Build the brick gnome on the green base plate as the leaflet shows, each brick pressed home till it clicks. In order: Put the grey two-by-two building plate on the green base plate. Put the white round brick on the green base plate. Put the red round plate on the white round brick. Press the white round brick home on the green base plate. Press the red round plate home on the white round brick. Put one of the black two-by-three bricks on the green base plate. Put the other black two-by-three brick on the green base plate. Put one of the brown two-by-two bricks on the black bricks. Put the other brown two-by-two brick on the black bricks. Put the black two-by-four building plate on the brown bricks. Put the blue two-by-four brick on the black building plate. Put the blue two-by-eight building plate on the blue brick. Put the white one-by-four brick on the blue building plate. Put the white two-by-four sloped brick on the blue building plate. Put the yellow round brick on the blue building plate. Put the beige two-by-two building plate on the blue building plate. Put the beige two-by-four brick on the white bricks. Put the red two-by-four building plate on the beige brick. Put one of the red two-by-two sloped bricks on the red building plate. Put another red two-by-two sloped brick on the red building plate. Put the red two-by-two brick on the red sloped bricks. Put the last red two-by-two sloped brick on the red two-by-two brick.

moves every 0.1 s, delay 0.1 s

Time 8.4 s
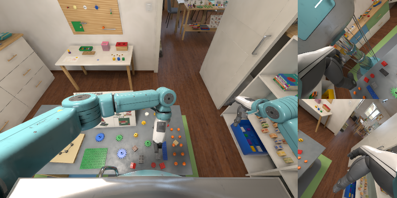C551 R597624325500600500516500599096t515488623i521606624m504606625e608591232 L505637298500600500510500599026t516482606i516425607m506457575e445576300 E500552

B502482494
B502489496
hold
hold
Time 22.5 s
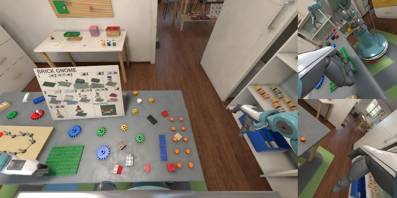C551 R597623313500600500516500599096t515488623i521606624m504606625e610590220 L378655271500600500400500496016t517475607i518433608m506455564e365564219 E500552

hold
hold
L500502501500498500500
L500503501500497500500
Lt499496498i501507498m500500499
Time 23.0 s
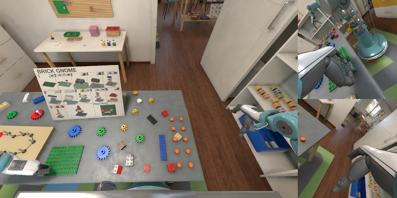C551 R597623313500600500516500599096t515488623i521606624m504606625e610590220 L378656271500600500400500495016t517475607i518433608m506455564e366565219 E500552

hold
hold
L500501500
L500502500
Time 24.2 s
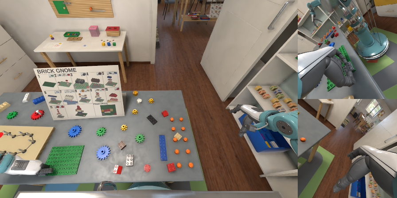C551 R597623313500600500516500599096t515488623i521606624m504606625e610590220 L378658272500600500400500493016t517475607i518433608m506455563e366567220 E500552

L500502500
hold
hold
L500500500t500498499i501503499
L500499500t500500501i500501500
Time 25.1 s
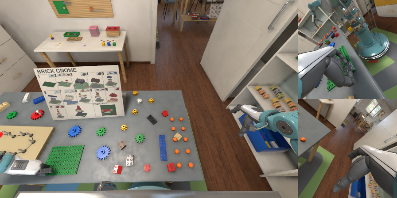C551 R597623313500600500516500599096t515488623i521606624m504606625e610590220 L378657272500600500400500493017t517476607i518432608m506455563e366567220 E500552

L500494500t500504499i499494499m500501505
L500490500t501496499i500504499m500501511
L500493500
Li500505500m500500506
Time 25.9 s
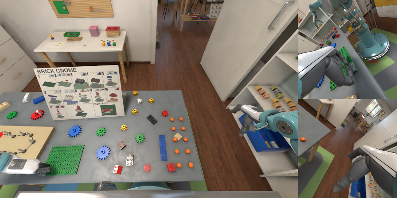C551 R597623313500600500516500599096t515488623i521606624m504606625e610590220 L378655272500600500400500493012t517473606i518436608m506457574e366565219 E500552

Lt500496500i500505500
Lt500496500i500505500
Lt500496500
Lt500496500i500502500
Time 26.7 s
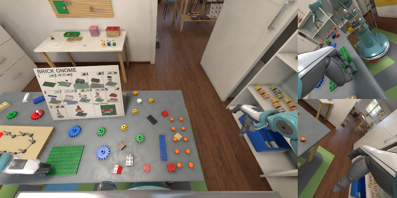C551 R597623313500600500516500599096t515488623i521606624m504606625e610590220 L378655272500600500400500493000t517465607i518443608m506457574e366566219 E500552

L499508499t501499498i501503499m500500497
L499509498
R499500500 L500508498t500499500m500500497
L499508498m500500497
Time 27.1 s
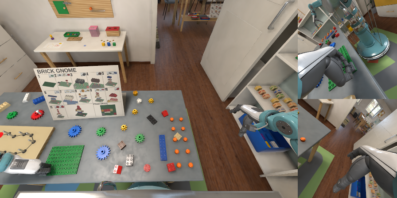C551 R597623313500600500516500599096t515488623i521606624m504606625e610590220 L378657273501600501400501494000t518463604i520446605m506457572e366567220 E500552

L499509497m500500497
L499509497
L499510497m500500497
L498510496
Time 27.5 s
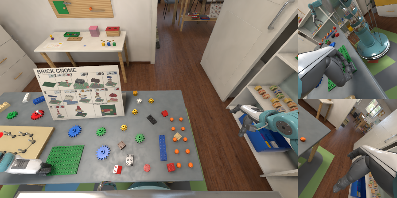C551 R596623313500600500516500599096t515488623i521606624m504606625e610590220 L378657273501600501400501493000t518462603i520447604m507457568e366568220 E500552

L498510496
Lm500499498
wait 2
L499498500i499499503
L500494499t500502502i499497503m500501504
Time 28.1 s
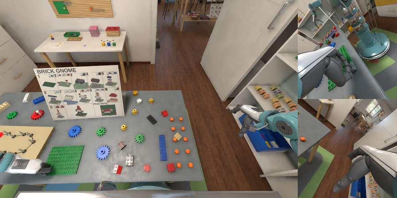C551 R596623313500600500516500599096t515488623i521606624m504606625e610590220 L378657273500600501400500493000t518462603i520447604m507456565e366568220 E500552

L500488500t500503502i499495502m500501507
L501481500t500503502i499495502m500500505
L501471500i499496501m500500503
L500464500m500500502
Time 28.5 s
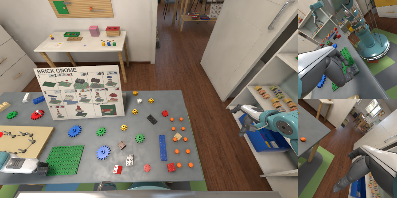C551 R597623313500600500516500599096t515488623i521606624m504606625e610590220 L378651273500600501400500493001t518465606i518442608m507456570e365564218 E500552

L500465500m500500502
L500472499m500500502e504499486
L500484499m500500502e504504491
hold
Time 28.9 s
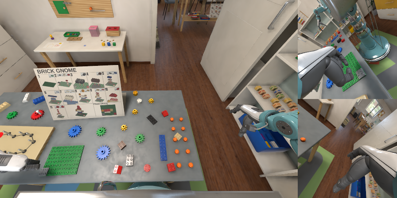C551 R597623313500600500516500599096t515488623i521606624m504606625e610590220 L378638272500600501400500493003t518466607i518440608m507457573e365560213 E500552

hold
L500500501
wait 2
Lt500501501i500499502m500500501
Lt500507508i498490511m499500509
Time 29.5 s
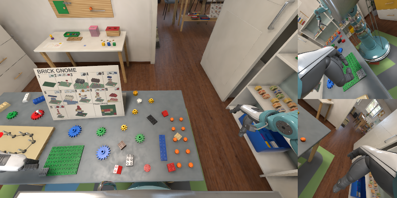C551 R597623313500600500516500599096t515488623i521606624m504606625e610590220 L378637272500600500400500493003t518466607i518440608m507457574e366560212 E500552

Lt500522517i499475517m498487534
Lt499536516i502463513m498461547
Lt498536507i506468504m499441537
Lt498523500i506482499m501451516
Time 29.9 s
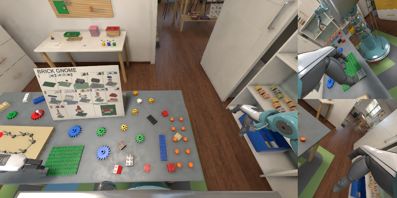C551 R597623313500600500516500599096t515488623i521606624m504606625e610590220 L378637273500600500400500493060t517495625i518406626m504433618e366560212 E500552

Lt498512498i505493499m502476502
Lm502490500
Lm501496500
Lt500499501i500502501m500502500
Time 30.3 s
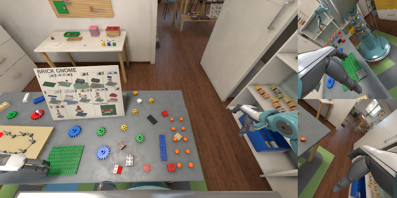C551 R597623313500600500516500599096t515488623i521606624m504606625e610590220 L378637273500600500400500493096t515512623i524396625m506395626e366560212 E500552

L507500506t500493502i500507501m500509500e501505502
L517500514t500489501i500511500m500511499e501509506
L530500524500498500500t500488501i500511500m500512500e499508513
L540499532500495500500t500490500i500509499m500512500e495502521
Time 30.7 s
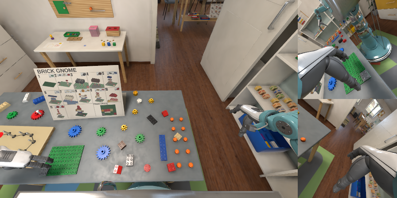C551 R597623313500600500516500599096t515488623i521606624m504606625e610590220 L383637276500600500400500493083t515504625i524406626m506405625e366562213 E500552

L547499538500491500500t500493500i500511500m500512501
L550499540500489499500t500494500i500511500m500512500
L551499541501487499500t500492500i500512500m500511500
L551499541501484499500t500491500i500505500m500506500e505520529
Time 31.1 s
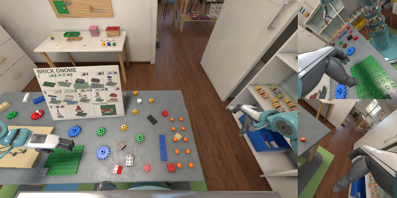C551 R597623313500600500516500599096t515488623i521606624m504606625e610590220 L403637292500600500402500480059t515494625i524419626m506420626e364562225 E500552

L551499541501483499500t500491500i500505500m500504500e514536525
L552499542501482499500t500491500e521545526
L553499542501481500500t500499499i500504499m500503499e528547529
L553499542501481500500t500500499i500501500m500501500
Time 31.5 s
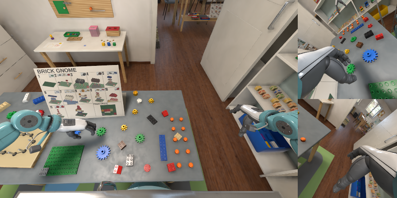C551 R597623313500600500516500599096t515488623i521606624m504606625e610590220 L425637309500600500410500457042t515483625i524426625m506425626e369574237 E500552

L552498542501481500500t500499500
L552499542500480499500t501494500i500501500m500502500
L552499542500480499500t500497500i500499500m500499500
L552500542501481500500i500499500m500499500
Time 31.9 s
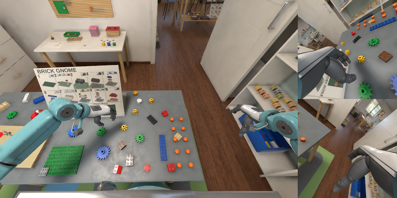C551 R597623313500600500516500599096t515488623i521606624m504606625e610590220 L447636326500600499425500434038t515481624i524427625m506427625e385592251 E500552

L552500542501481500500
L552499541500482500500
L552499541500484500500
L552500541501485500500
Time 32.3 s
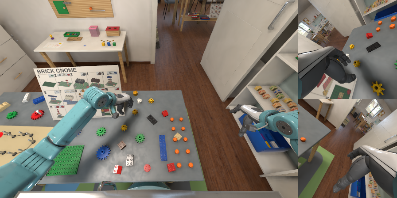C551 R597623313500600500516500599096t515488623i521606624m504606625e610590220 L469636343500600499445500416040t515481624i524426625m506426625e408601266 E500552

L552500541501486500500e553488536
L551500541501488500500e552480537
L541502543501492500500
L528507542500496500500
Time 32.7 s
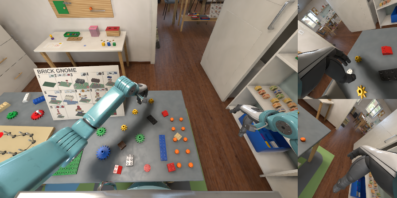C551 R597623313500600500516500599096t515488623i521606624m504606625e610590220 L490636361501600500461500408040t515481624i524426625m506426625e431597281 E500552

L497511529e508480520
L466515511e476497504
L460520500e471508493
L475522498
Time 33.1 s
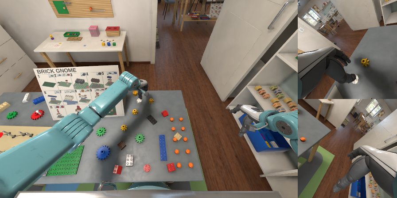C551 R597623313500600500516500599096t515488623i521606624m504606625e610590220 L486641370500600500463500407040t515481624i524426625m506426625e437590289 E500552

L490515499
L497507500
hold
hold
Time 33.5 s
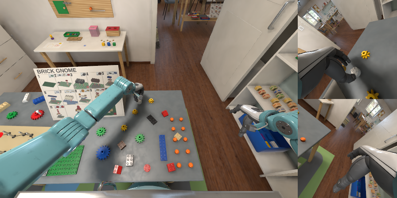C551 R597623313500600500516500599096t515488623i521606624m504606625e610590220 L482646370501600500463500407040t515481624i524426625m506426625e433592287 E500552

L500510499500504500500
L500519499500507500500
L500521499500506500500
L501518500501504500500
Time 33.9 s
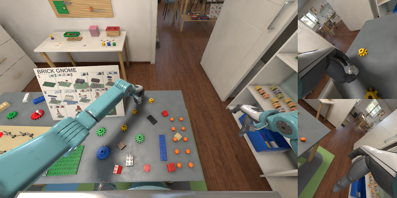C551 R597623313500600500516500599096t515488623i521606624m504606625e610590220 L482651370500600500457500409040t515481624i524426625m506426625e433592287 E500552

L501511500
hold
L499500500
Lt500498500i500503500m500503500
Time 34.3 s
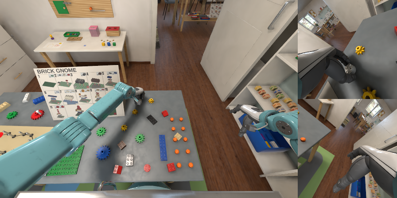C551 R597623313500600500516500599096t515488623i521606624m504606625e610590220 L482654370500600501455501411040t515481624i524426625m506426625e435592287 E500552

Lt500492500i500508500m500509500
Lt500488500i500512500m500512500
Lt500489500i500512500m500512500
Lt500499499i500501499m500501499
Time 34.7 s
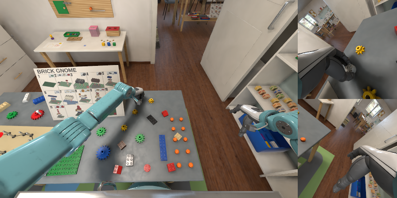C551 R597623313500600500516500599096t515488623i521606624m504606625e610590220 L482654370500600501455501411026t515475625i524434626m506434626e435592287 E500552

Lt501491497i499502498m500503497
Lt502483495i498504498m500506496
Lt502482495i499507498m500508497
Lt501482495i499509498m500509497
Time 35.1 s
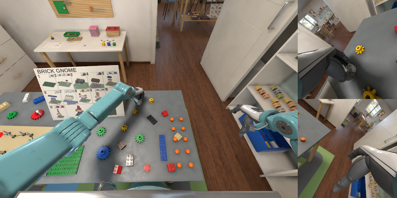C551 R597623313500600500516500599096t515488623i521606624m504606625e610590220 L482654370500600501455501411025t515474624i524433625m506434625e435592287 E500552

hold
hold
L500489500m499509497
L502478497
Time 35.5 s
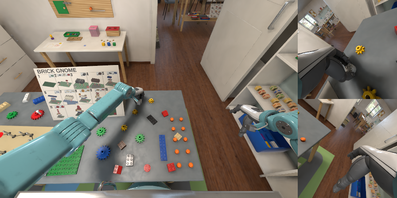C551 R597623313500600500516500599096t515488623i521606624m504606625e610590220 L482654370500600500455501411024t515473624i524434625m507434625e434592287 E500552

L508471484500504500500
L515471469499509500500
L521479455499516500500
L526489447499522500500
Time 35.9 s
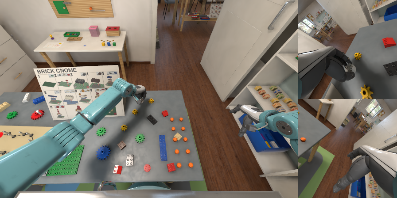C551 R597623313500600500516500599096t515488623i521606624m504606625e610590220 L486642361500600501448501415024t515473624i524434625m506434625e429594285 E500552

L528495443500526501500
L528496442500529500500e486505490
L528497441499531500500
L528498442499531500500
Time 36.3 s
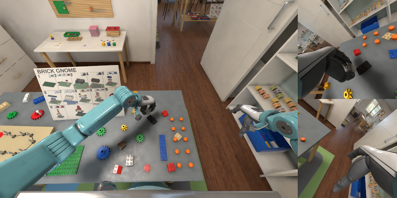C551 R597623313500600500516500599096t515488623i521606624m504606625e610590220 L497640337500600501420501441024t515473624i524434625m506434625e422598278 E500552

L528497442499530500500
L528497442499528500500
L527497445499525500500
L525497450499520500500
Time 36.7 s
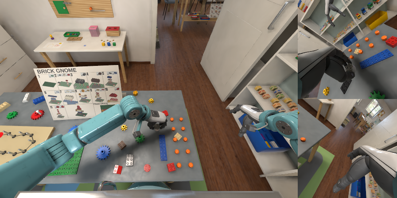C551 R597623313500600500516500599096t515488623i521606624m504606625e610590220 L508638313500600501402500478024t515473624i524434625m506434625e421599277 E500552

L519498461499514500500
L513499473499508500500
L507499486499504500500
hold
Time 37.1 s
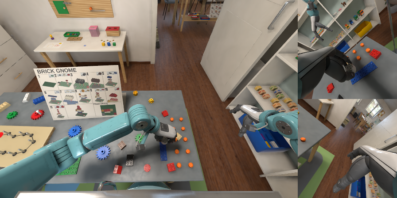C551 R597623313500600500516500599096t515488623i521606624m504606625e610590220 L515637298500600501400500496024t515473624i524434625m506434625e425601275 E500552

hold
hold
B499502500
B498508500
B496517500
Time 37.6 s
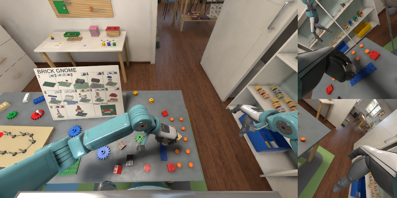C551 R596623313500600500516500599096t515488623i521606624m504606625e610590220 L515637298500600500400500497024t515473624i524434625m506434625e425601275 E500552

B493527500
B491535499
B489542499
B488549499
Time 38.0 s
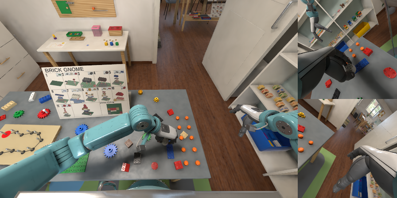C551 R596623313500600500516500599096t515488623i521606624m504606625e610590220 L515637298500600500400500497024t515473624i524434625m506434625e425601275 E500552

B486555499
B485560499
B484563499
B484565499
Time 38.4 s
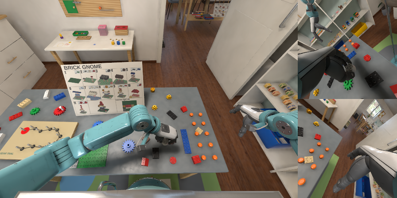C551 R597623313500600500516500599096t515488623i521606624m504606625e610590220 L515637298500600500400500497024t515473624i524434625m506434625e425601275 E500552

B483566499
B483566500
B484564500
B485561499
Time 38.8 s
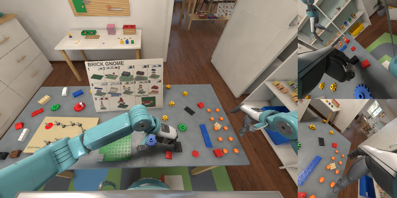C551 R597623313500600500516500599096t515488623i521606624m504606625e610590220 L515637298500600500400500497024t515473624i524434625m506434625e425601275 E500552

B485558499
B486553499
B488546499
B490539499
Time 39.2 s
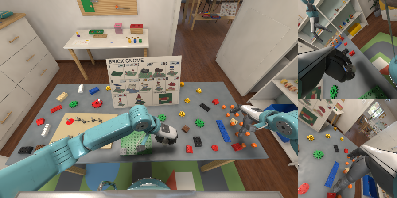C551 R597623313500600500516500599096t515488623i521606624m504606625e610590220 L515637298500600500400500497024t515473624i524434625m506434625e425601275 E500552

B492532500
B494523500
B497514500
hold
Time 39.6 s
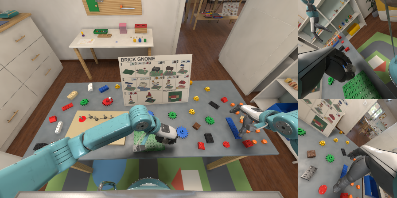C551 R597623313500600500516500599096t515488623i521606624m504606625e611590220 L515637298500600500400500497024t515473624i524434625m506434625e426601275 E500552

hold
hold
hold
hold
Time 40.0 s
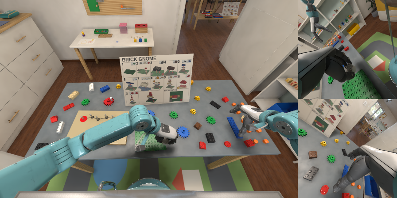C551 R596623313500600500516500599096t515488623i521606624m504606625e610590220 L515637298500600500400500497024t515473624i524434625m506434625e425601275 E500552

hold
hold
L499509500500499500500
L499518499
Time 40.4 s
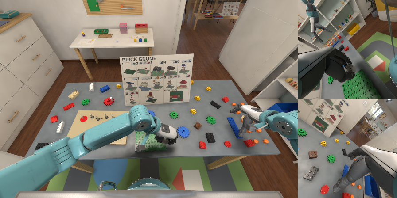C551 R597623313500600500516500599096t515488623i521606624m504606625e610590220 L515637298500600500400500496024t515473624i524434625m506434625e425601275 E500552

L498523499
L498522500
L499520500
L500515500
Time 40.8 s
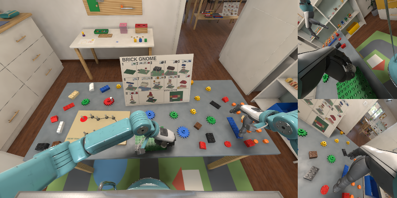C551 R597623313500600500516500599096t515488623i521606624m504606625e610590220 L515647298500600500400500496024t515473624i524434625m506434625e425603272 E500552

L500509500
L500503500
hold
hold
L500491500
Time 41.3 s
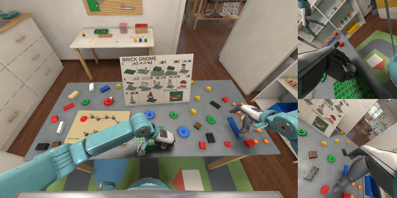C551 R597623313500600500516500599096t515488623i521606624m504606625e610590220 L515650298500600500400500496024t515473624i524434625m506434625e425603271 E500552

L499482500
L493475500
L486477499
L481496499500501500500
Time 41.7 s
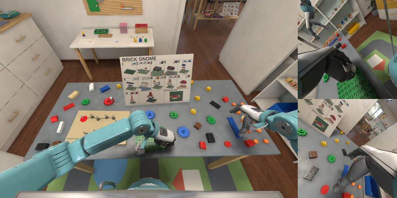C551 R597623313500600500516500599096t515488623i521606624m504606625e610590220 L513644298500600500400500496024t515473624i524434625m506434625e423602273 E500552

L481518498
L488525498
L496521499
L500512500
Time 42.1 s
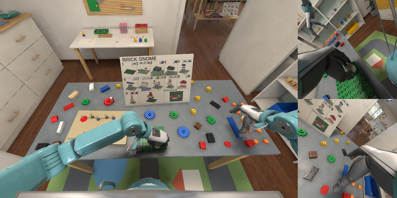C551 R597623313500600500516500599096t515488623i521606624m504606625e610590220 L507647297500600500400500497024t515473624i524434625m506434625e417602270 E500552

hold
hold
hold
L500491500
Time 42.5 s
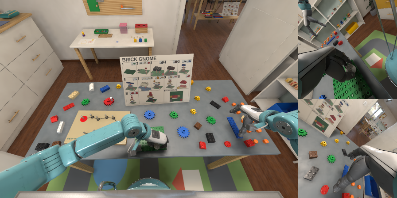C551 R597623313500600500516500599096t515488623i521606624m504606625e610590220 L507650297500600500400500497024t515473624i524434625m506434625e417603270 E500552

L501482500
L507476501
L514477501
L519496502499501500500
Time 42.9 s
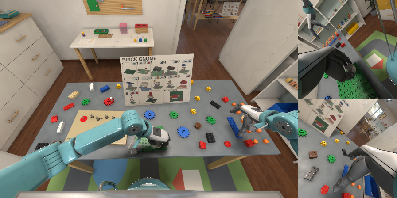C551 R597623313500600500516500599096t515488623i521606624m504606625e610590220 L509642297500600500400500497024t515473624i524434625m506434625e418602272 E500552

L519517502i498510497
L512525500
L504521500
L500512500
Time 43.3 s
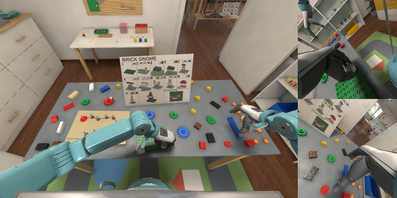C551 R597623313500600500516500599096t515488623i521606624m504606625e610590220 L515648298500600499400500497024t515473624i524434625m506434625e425603273 E500552

hold
hold
hold
L496501499
L492501499501500500500
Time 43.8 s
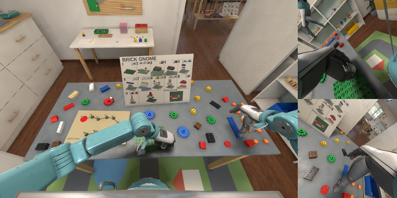C551 R597623313500600500516500599096t515488623i521606624m504606625e610590220 L515650298500600500400500497024t515473624i524434625m506434625e425603272 E500552

L490502499
L491502499500501500500
L494503499
L498503500
